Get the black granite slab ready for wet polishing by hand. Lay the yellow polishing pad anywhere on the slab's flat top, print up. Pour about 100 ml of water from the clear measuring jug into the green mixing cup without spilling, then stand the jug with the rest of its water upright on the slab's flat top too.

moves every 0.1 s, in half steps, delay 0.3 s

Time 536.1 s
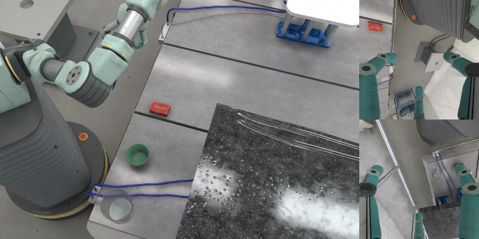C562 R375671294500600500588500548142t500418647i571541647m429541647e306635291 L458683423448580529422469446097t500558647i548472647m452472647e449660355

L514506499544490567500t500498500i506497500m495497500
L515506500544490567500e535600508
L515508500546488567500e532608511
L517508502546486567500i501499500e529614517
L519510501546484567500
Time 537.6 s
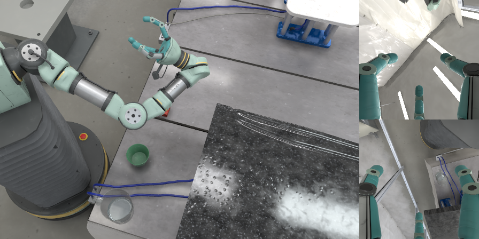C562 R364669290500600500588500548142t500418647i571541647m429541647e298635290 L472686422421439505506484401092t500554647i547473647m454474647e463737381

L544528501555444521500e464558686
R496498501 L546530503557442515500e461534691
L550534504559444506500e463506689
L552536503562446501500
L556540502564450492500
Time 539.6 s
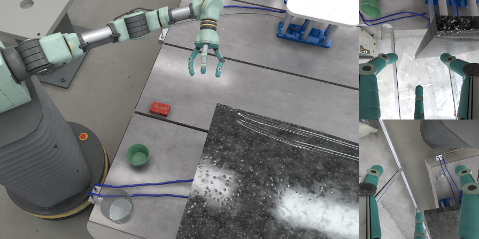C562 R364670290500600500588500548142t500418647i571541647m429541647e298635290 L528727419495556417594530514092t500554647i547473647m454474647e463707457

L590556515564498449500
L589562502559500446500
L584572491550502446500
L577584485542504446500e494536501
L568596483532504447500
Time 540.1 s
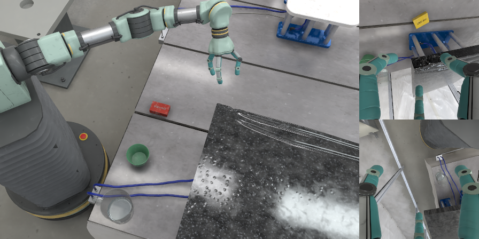C562 R364669290500600500588500548142t500418647i571541647m429541647e298635290 L548740425519586452597491523092t500554647i547473647m454474647e467700451

L562604484526502446500
L555608488520502448500e493560498
L549606490518500450500e497570486
L545602489519502454500e497588470
L543590481520502458500e500594452
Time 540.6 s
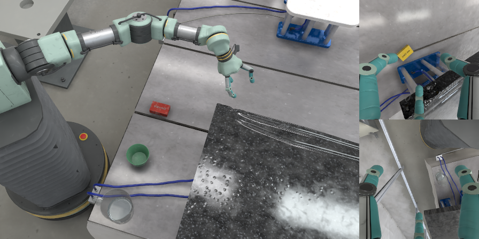C562 R364669290500600500588500548142t500418647i571541647m429541647e298635290 L567759424552583480585449511092t500554647i547473647m454474647e466708451

L541578473522504464500
L532558469519504470500
L522540472516502480500
L511522479509500487500
hold
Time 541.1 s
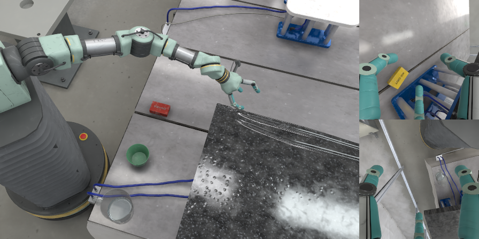C562 R364669290500600500588500548142t500418647i571541647m429541647e298635290 L577777424574567490567426500092t500554647i547473647m454474647e466724444

L499502494501500498500
hold
L496496499
hold
hold
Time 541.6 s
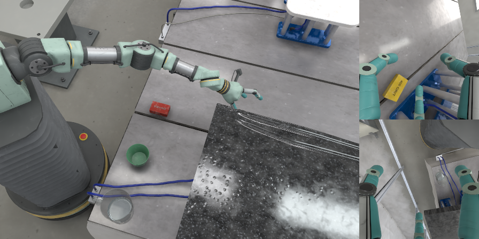C562 R364669290500600500588500548142t500418647i571541647m429541647e298635290 L580782420578562493561421495092t500554647i547473647m454474647e467728439

hold
R494498501 L494492500
R494496501 L492490500
hold
R494496501 L492492502
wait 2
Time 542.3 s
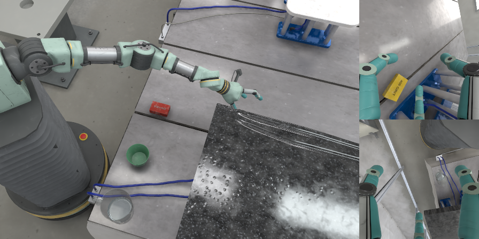C562 R364669290500600500588500548142t500418647i571541647m429541647e298635290 L580781420578562493561421495092t500554647i547473647m454474647e466727440

hold
hold
R496506501e506512499 L496504501e501512496
R496522501e506528499 L496520501e501526496
R496542501e505546497 L496540501e501546496
R499560502e505560495 L496558499e500560492
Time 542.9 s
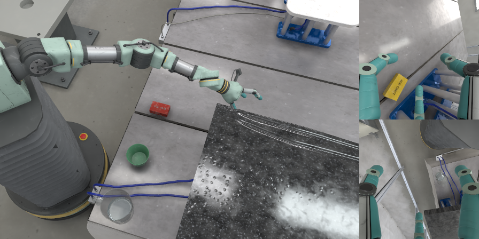C562 R364669290500600500588500548142t500418647i571541647m429541647e297635290 L579781420578562493561421495092t500554647i547473647m454474647e466727440

R499568502e504566493 L496566499e500568490
R497564503e505564495 L496562501e500566492
R496558501e504560499 L496554501e500562494
R496554501e504556501 L496550501e501560496
R496550501e505554503 L496548501e501556498
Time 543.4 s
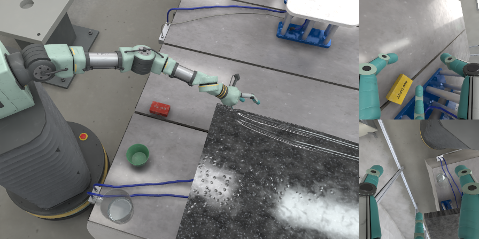C562 R364681291500600500588500548142t500418647i571541647m429541647e298646289 L579793420578562493562421495092t500554647i547473647m454474647e466738439

R496540501e506548509 L496538501e501550504
hold
hold
hold
hold
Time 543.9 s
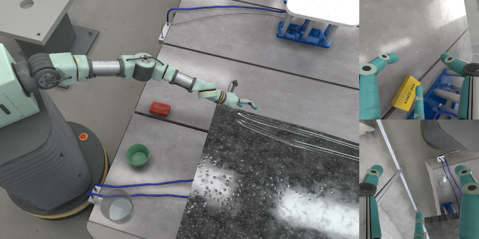C562 R364690290500600500588500548142t500418647i571541647m429541647e298656290 L579802420578562493562421495092t500554647i547473647m454474647e466748440

hold
R498500500
hold
L495498495
L490502486
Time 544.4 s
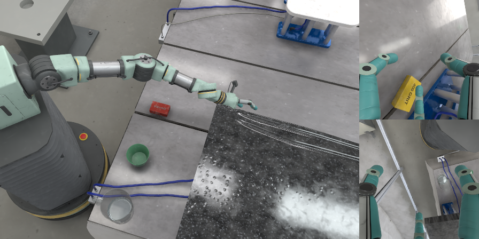C562 R364690290500600500588500548142t500418647i571541647m429541647e298656290 L579802420578562493561421495092t500554647i547473647m454474647e466748440

L485508465
L480518443
L475524426
L473526416
L475524424
L479516439
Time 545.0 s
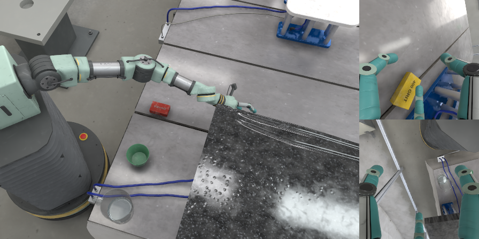C562 R364690291500600500588500548142t500418647i571541647m429541647e298656290 L577805414578562493562421495092t500554647i547473647m454474647e466751439

L486508462
hold
hold
hold
hold
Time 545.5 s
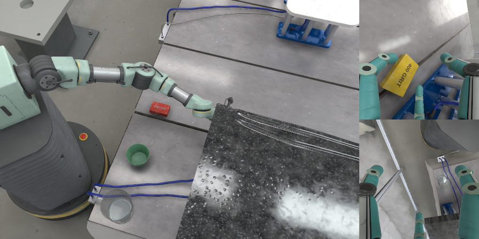C562 R364691290500600500588500548142t500418647i571541647m429541647e298656290 L574809402579562494561421495092t500554647i547473647m454474647e465756434

hold
hold
L498498500
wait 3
L497498503
L497506503
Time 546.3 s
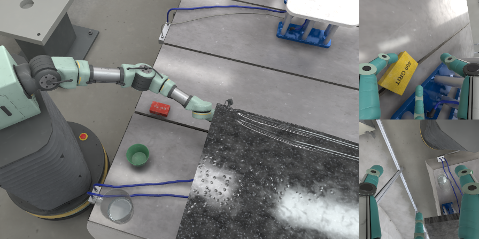C562 R364691290500600500588500548142t500418647i571541647m429541647e298656290 L574810401578562493561421495092t500554647i547473647m454474647e465756434

L497518503
L496532501
L498540500
L496540501
L497534503
L496522501
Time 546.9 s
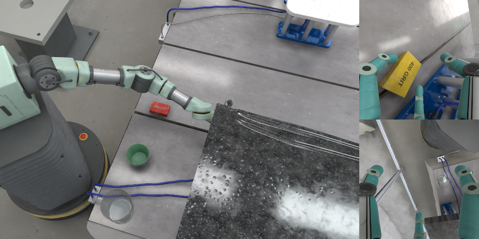C562 R364691290500600500588500548142t500418647i571541647m429541647e298656290 L574814401578562493562421495092t500554647i547473647m454474647e465759432

hold
hold
Lt500496500i496502500m504502500
Lt500488500i489506500m511506500
hold
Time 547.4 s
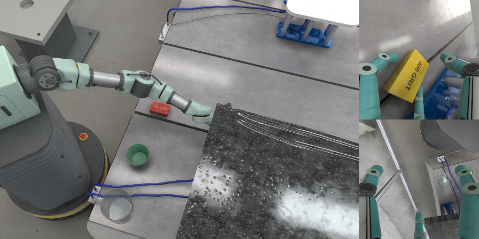C562 R364691290500600500588500548142t500418647i571541647m429541647e298656290 L574819402579562493561421495092t500554647i547474647m454474647e464761429

Lt500489500i489506500m510506500
Lt500492500m507504500
Lt500491498i490506498m510506498
Lt500482494i478513492m523513492
Lt500474489i465519483m534519483
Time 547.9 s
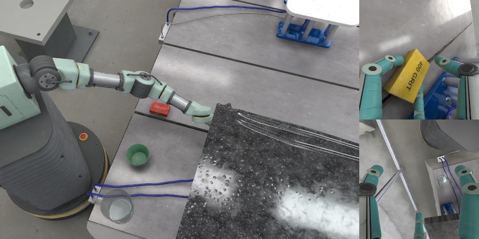C562 R364691290500600500588500548142t500418647i571541647m429541647e298656290 L574819402578562493561421495064t500540647i535480647m465480647e464762428

Lt500477490i463518481m536518481
Lt500490496i467511485m532511486
Lt500520509i497492502m503492503
Lt500524510i496491503m503490503
Lt500526509i496490503m504490503
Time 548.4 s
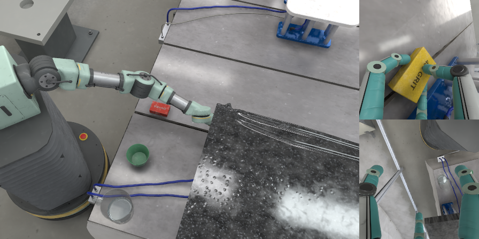C562 R364691290500600500588500548142t500418647i571541647m429541647e298656290 L574819402578562493561421495039t500515638i533492644m468492644e464762428

Lt500506502i493492501m506494501
Lt500497499i492495499m508496500
Lt500493498i491497498m509498499
Li490499498m510500498
Li489501498m510501498
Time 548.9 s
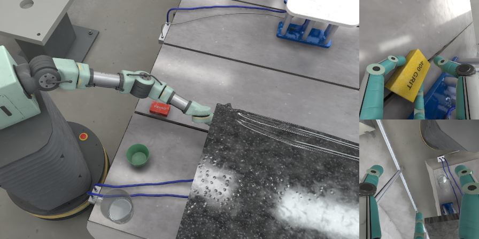C562 R364691290500600500588500548142t500418647i571541647m429541647e298656290 L574819402579562493561421495062t500537648i534480648m466480648e464761428

Li488502497m511502497
L496496501i488503497m512503497
L496486501i487503496m513503496
L496474501i486504496m514504496
L500450508m514504496
L502434518i485504496m515504496
L511426545i484504496m516504496
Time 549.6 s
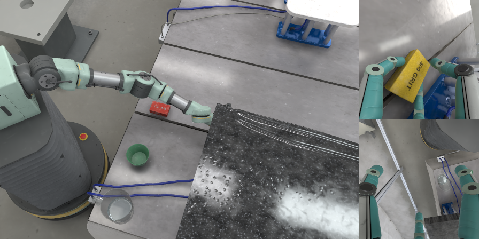C562 R364691290500600500588500548142t500418647i571541647m429541647e298656290 L574819401578562493562421495058t500534647i533480647m467480648e464761429

L517432570i483505496m516504496
L521444585i482505496m517505496
L522456587i481505495m518505495
L518468572i481504495
L513476552i480504495m520505495
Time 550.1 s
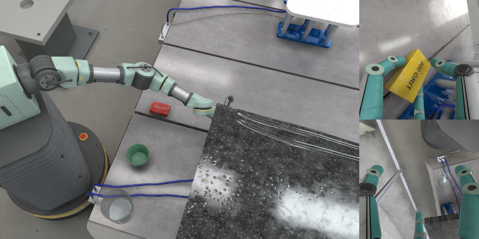C562 R364691291500600500588500548142t500418647i571541647m429541647e298656290 L576807409579562493561421495057t500534647i533482647m467481647e466753438

L506484532
Li479504494m521505495
Li478504494m522505494
Li477504494
L496496501i476504493m523504494
